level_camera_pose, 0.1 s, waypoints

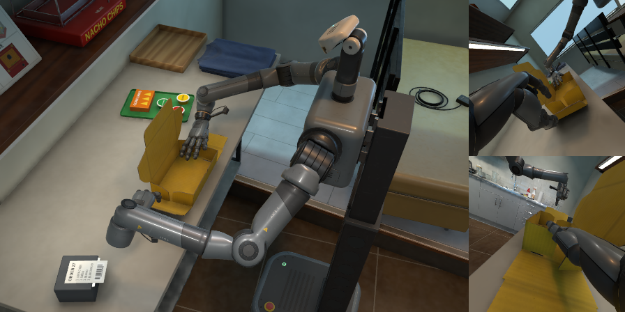R -93 1315 1348, 13 89 -44, -42 -35 -84, 26, tips 59 103 74, 33 140 101, 6 153 101, -22 146 93. L -231 1178 958, 11 86 50, -19 51 -84, 24, tips 17 -18 124, 26 -73 125, 6 -44 75, -13 -40 67. Base. Camera 2205, 2 70 71, 100 -2 0
R477829587513589456458465416026t500500500i500500500m500500500r500500500 L442795490511586550481551416024t500500500i500500500m500500500r500500500 B500500500

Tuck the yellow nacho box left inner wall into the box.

R477830587515589456457466416028t502499500i500503496r500498504 L440799485511587549481550415016t500498500i500504500m500500498r500500501
